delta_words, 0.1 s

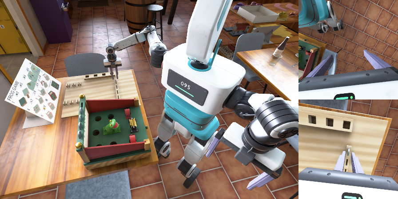R -260 869 1062, 0 100 0, 97 0 23, 24. L 264 520 200, 0 100 0, 71 0 -70, 128. Base. Camera 939, 2 73 69, 100 -2 0

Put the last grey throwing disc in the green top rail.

R right 1 down 5 B500500500
